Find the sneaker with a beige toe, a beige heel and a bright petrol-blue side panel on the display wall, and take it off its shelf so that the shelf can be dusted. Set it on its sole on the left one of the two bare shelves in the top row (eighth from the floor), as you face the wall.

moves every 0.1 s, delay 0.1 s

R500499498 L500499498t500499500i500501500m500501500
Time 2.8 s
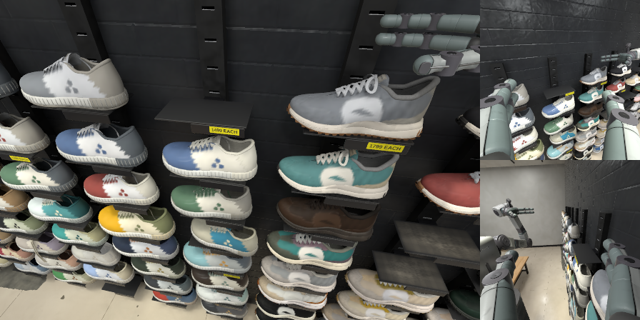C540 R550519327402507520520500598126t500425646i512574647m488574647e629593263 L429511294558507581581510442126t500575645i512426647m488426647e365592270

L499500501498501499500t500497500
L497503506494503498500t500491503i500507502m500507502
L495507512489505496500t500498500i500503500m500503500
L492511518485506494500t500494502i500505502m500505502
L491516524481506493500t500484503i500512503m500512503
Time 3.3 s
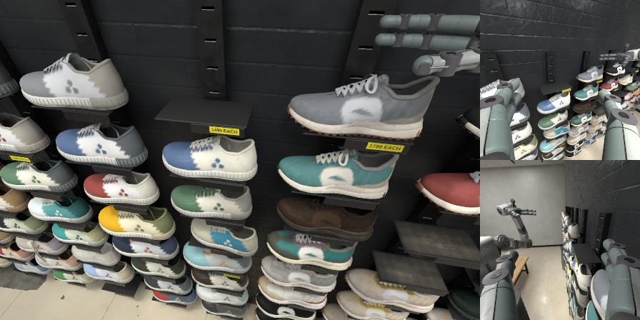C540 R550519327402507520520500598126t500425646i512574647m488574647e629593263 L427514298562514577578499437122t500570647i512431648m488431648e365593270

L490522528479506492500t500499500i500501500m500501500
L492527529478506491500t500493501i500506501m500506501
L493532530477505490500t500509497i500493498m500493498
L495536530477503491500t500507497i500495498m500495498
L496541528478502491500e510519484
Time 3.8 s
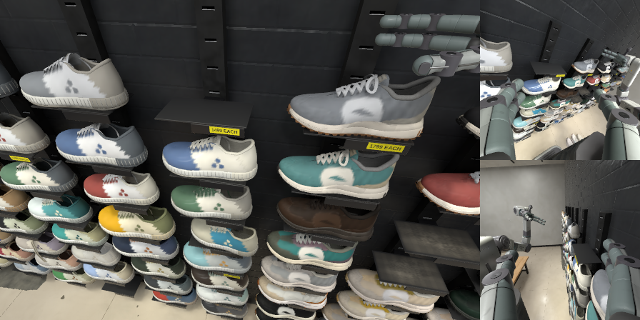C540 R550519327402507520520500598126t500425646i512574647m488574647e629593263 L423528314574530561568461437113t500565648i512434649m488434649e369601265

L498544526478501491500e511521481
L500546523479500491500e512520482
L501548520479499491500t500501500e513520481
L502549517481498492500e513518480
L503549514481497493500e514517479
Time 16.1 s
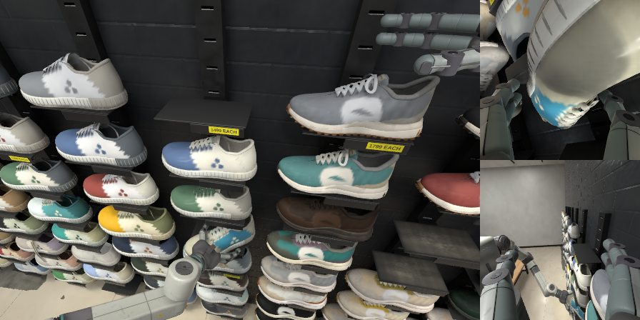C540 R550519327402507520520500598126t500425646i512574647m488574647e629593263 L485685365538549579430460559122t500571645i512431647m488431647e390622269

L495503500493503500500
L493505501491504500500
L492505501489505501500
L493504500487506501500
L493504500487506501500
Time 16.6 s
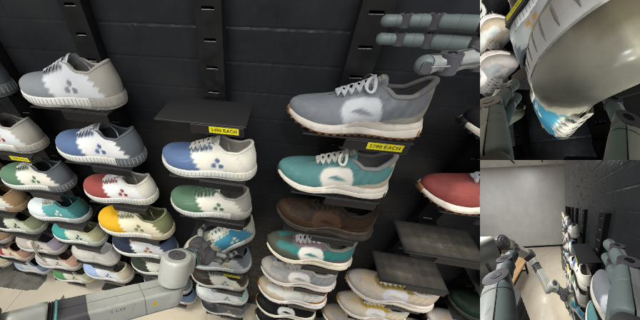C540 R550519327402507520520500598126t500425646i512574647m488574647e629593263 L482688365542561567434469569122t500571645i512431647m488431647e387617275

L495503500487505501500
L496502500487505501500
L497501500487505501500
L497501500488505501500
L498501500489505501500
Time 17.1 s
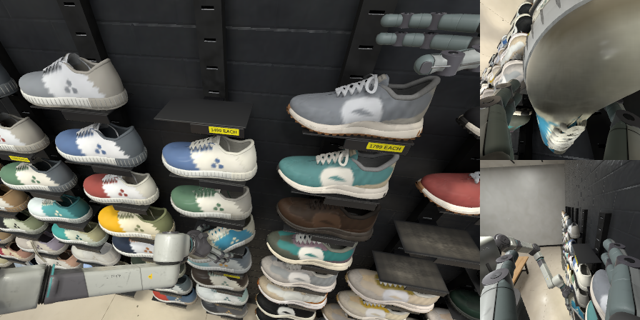C540 R550519327402507520520500598126t500425646i512574647m488574647e629593263 L480691365547575548442485580122t500571645i512431647m488431647e383605288

L499500499490504500500
L499500499492503500500
L500500499495502501500
hold
L500499499499500500500
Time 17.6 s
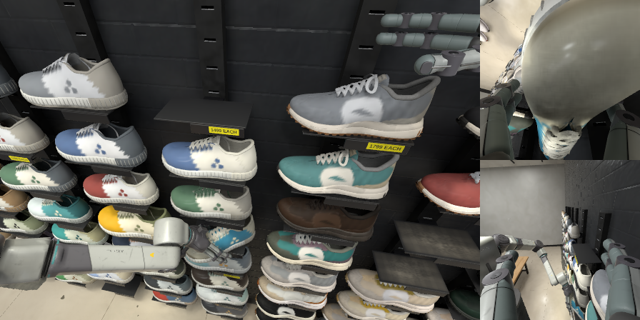C540 R550519326402507520520500598126t500425646i512574647m488574647e629593262 L480692365548581534447496585122t500571645i512431647m488431647e383595298

hold
L500499499
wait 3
L501499498
hold
hold
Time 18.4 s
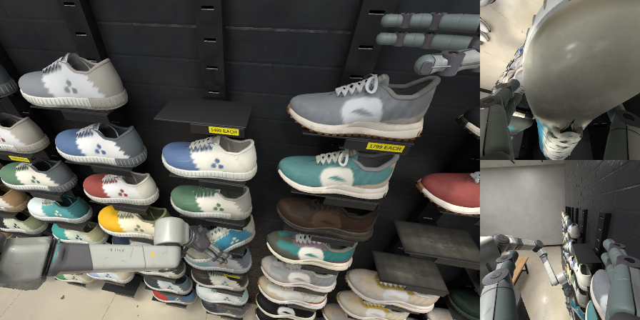C540 R550519326402507520520500598126t500425646i512574647m488574647e629593262 L480692365548581534447497585122t500571645i512431647m488431647e384595298

hold
Lt500495500i500504500m500503500
Lt500494500m500504500
Li500504500
Lt500497500i500504500m500504500
Lt500498500i500504500
Lt500498500i500504500m500503500
Lt500498500i500503500m500503500
Lt500497500i500504500m500503500
Lt500497500m500503500
Lt500497500i500504500m500503500
Lt500502500i500504500m500503500
Lm500503500
L500498499i500504500m500504500
Li500504500
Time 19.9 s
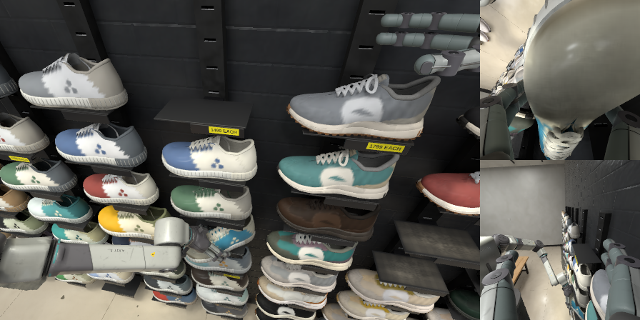C540 R550519326402507520520500598126t500425646i512574647m488574647e629593263 L480692365549581534447497585100t500563646i512446647m488444647e384595298

Li500504500m500504500
Li500504500m500504500
Li500504500m500504500
Li500504500m500504500
Li500504500m500504500
Li500504500m500504500
Li500499500m500504500
Lt500490501i500503500m500503500
Lt500478501i500512500m500511500
Lt500468499i500521498m500520499
Lt500467497i500525497m500525497
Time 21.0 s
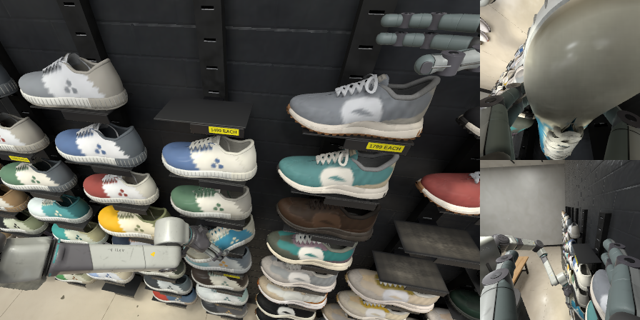C540 R550519326402507520520500598126t500425646i512574647m488574647e629593262 L480692365548581534447497585090t500559646i512452647m488451647e384595298

Lt500468497i500527496m500527496
Lt500469497i500527496m500527496
hold
L500495497501501500500i500524497m500524497
L499488492501502499500
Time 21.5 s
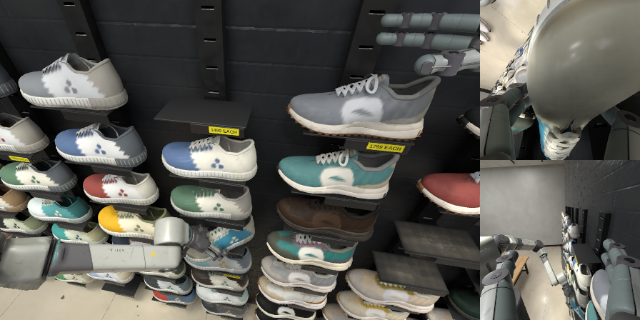C540 R550519326402507520520500598126t500425646i512574647m488574647e629593262 L480692365548581534447497585080t500553645i512457646m488455646e384595298

L496484485501505498500
L493486476501510498500
L493491468501515499500
L492493463501518499500
L492490463500519500500i500525496m500519497
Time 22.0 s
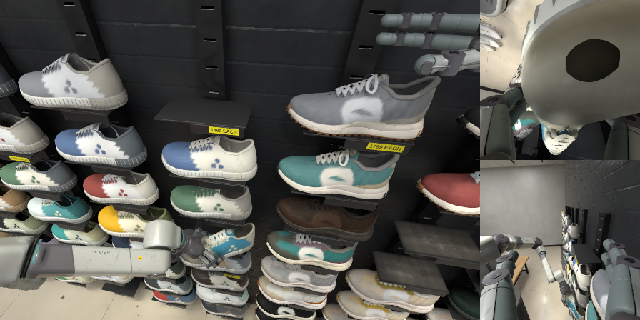C540 R550519326402507520520500598126t500425646i512574647m488574647e629593262 L478687355554579527459496591077t500552645i512456647m488459646e378589296

L491482462500520500500e491461509
L492472466500519500500e491456508
L492460473500515500500e487461497
L494449479499512500500e482471484
L496444488499508500500e482477480
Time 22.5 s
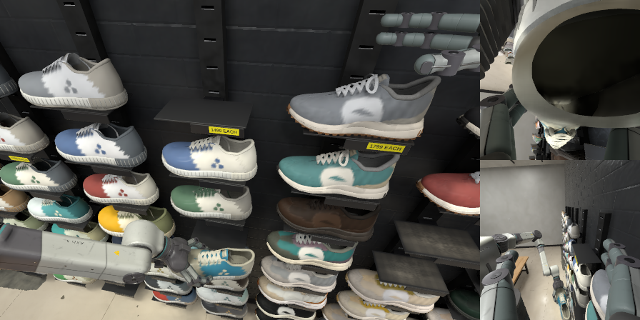C540 R550519326402507520520500598126t500425646i512574647m488574647e629593262 L473676337561579509491496599076t500551645i512456647m488460646e371570296

L497442495e485481480
L497442501e487482481
L497441503
L498442504500501500500
L498440503
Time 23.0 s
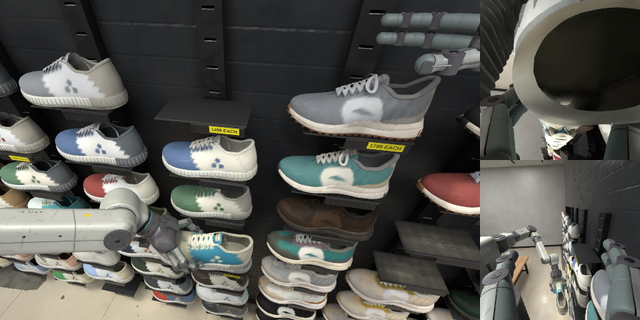C540 R550519326402507520520500598126t500425646i512574647m488574647e629593263 L471647335561579504498496600076t500551645i512456647m488460646e362560285

R500499498 L498441503
L497441503
L497442502
L497441503
L498443503
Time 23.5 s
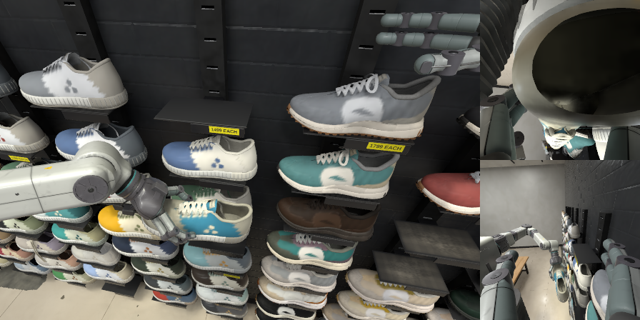C540 R550519326402507520520500598126t500425646i512574647m488574647e629593263 L470616337561579504498496600076t500551645i512456647m488460646e358555277

L498443503
L498441503
L497441503
L497441503e505485507
L498442502500501500500
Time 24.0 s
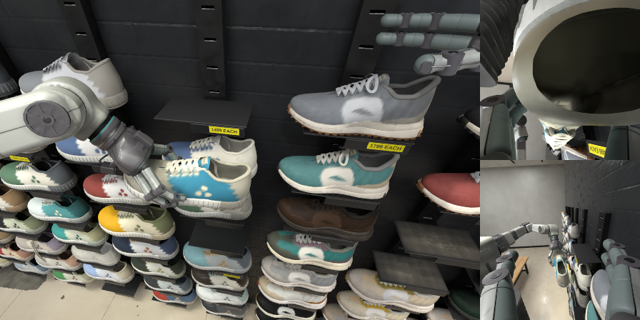C540 R550519327402507520520500598126t500425646i512574647m488574647e629593263 L469586339561579504498496600076t500551645i512456647m488460646e358551276

L498442502
L498446502
L498450502
L498457501
L498469500
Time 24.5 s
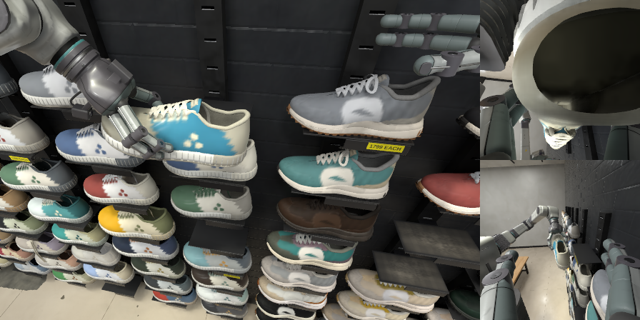C540 R550519327402507520520500598126t500425646i512574647m488574647e629593262 L467558341561579503499496600076t500551645i512456647m488460646e361544281

L499480500e503491503
L500490499
hold
hold
L502499507500501498500
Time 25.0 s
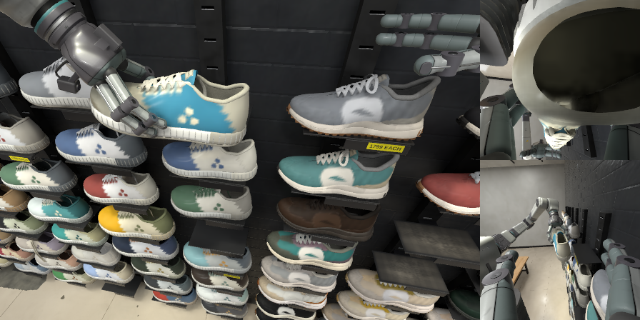C540 R550519326402507520520500598126t500425646i512574647m488574647e629593262 L467549341561579503499496600076t500551645i512456647m488460646e363540283

L505499517500501497500
L508500527500502496500
L510500534500502495500
L512501540500502494500
L512502542500502493500e518495525
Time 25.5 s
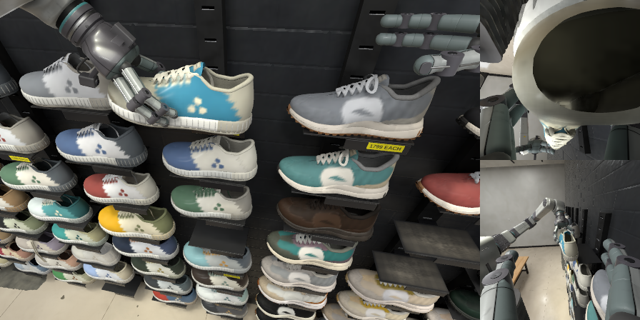C540 R550519327402507520521500598126t500425646i512574647m488574647e629593263 L470549352565576501502497600076t500551645i512456647m488460646e367539289

L512503541500503493500e519495524
L510505537501502494500e519497523
L508510526501501496500
L505514515500501497500
L502514505
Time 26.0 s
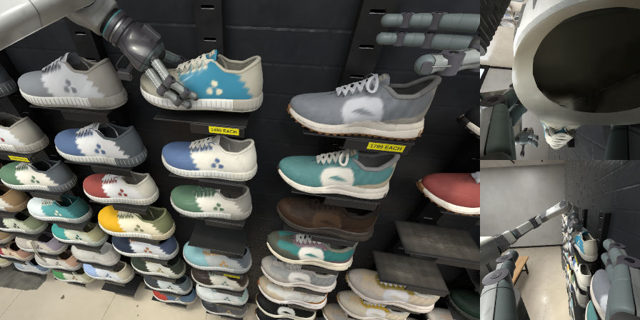C540 R550519326402507520520500598126t500425646i512574647m488574647e629593262 L476553372573568498506497600076t500551645i512456647m488460646e375537300

L499511500
L499508498
L500507498
L500505498
hold
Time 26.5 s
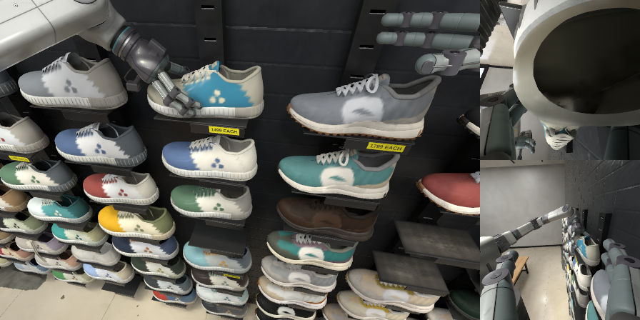C540 R550519326402507520520500598126t500425646i512574647m488574647e629593262 L477559375574567497506497600076t500552645i512457647m488460646e376540301

hold
L500504498
Lt500479499i500518498m500512499
L500502498501500501500t500493500i500506500m500504500
L500500498t500501500i500499500m500499500
Lt500501500i500499500m500499500
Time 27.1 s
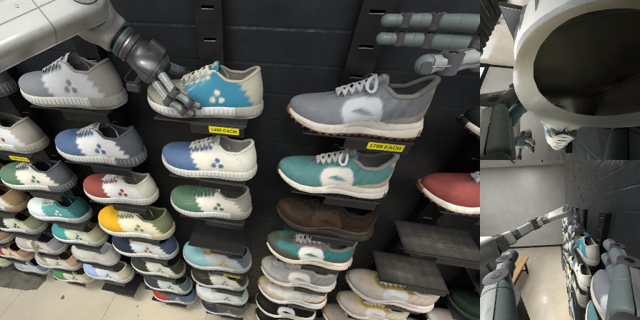C540 R550519326402507520520500598126t500425646i512574647m488574647e629593263 L476559375574567497506498600077t500552645i512456646m488460646e376540302

Lt500501500i500499500m500499500
Lt500501500i500499500m500498500
Lt500503500i500494500m500493500
Lt500508500i500487500m500483500
L500497497t500512500i500482500m500477499
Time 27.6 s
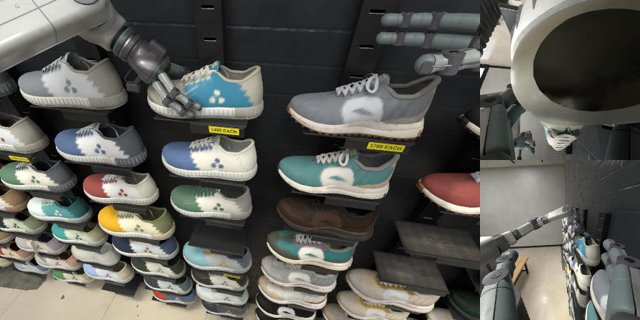C540 R550519326402507520520500598126t500425646i512574647m488574647e629593262 L476559375574568497506498600086t500558645i512452646m488456646e376540302

L498490495t500517499i500483500m500481500
L496482492t500512500i500485500m500486501
L494476489t500506501i500490500m500492501e497492494
L493474487i500494500m500494500
L493472486
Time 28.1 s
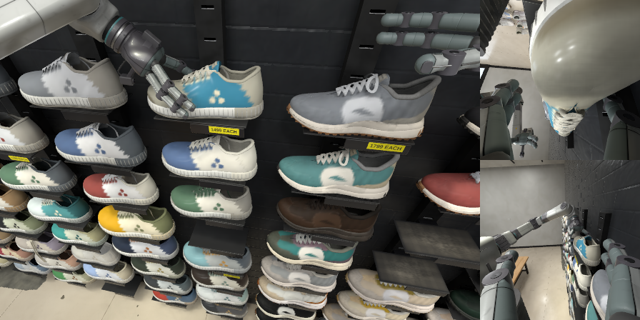C540 R550519326402507520520500598126t500425646i512574647m488574647e629593262 L475553372574568497506497600126t500575645i512428647m488429647e374538300

L493473485
L493473484
L493472482
L493471479
L493471476e495494491
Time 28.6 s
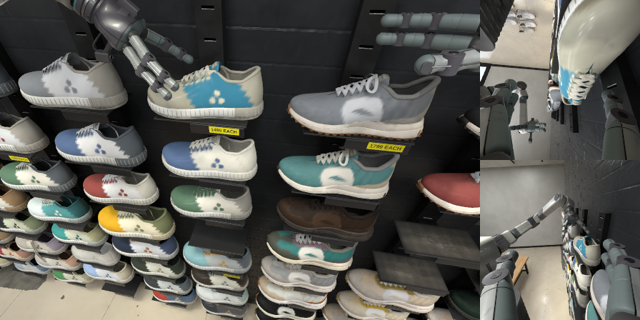C540 R550519326402507520520500598126t500425646i512574647m488574647e629593262 L471539364574568498506497600126t500575646i512426647m488426646e372536296

L493471472e494493489
L494474472e494495489
L496481476
L498488483
L500493490
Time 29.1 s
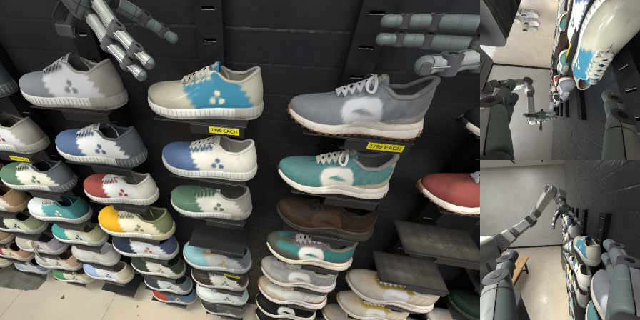C540 R550519326402507520520500598126t500425646i512574647m488574647e629593263 L467526352574568498506497600126t500575646i512426647m488426646e369534291

L500497496
hold
hold
hold
hold
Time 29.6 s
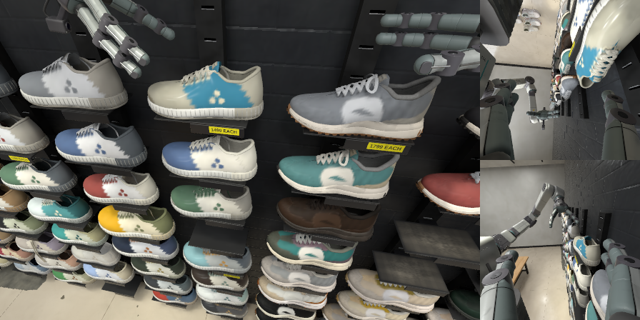C540 R550519326402507520520500598126t500425646i512574647m488574647e629593262 L467525350574568497506497600126t500575646i512426647m488426646e368534290

hold
hold
hold
hold
hold
